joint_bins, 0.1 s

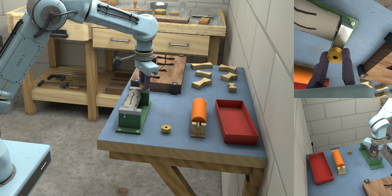R joints -29 28 8 83 -27 82 -22, 506 303 88, -1 0 -100, -58 82 0, 27. Torso joints 370. Camera 683 -867 571, -12 90 -42, 99 15 3

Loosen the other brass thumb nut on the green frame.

135 127 137 130 124 127 90 0 128
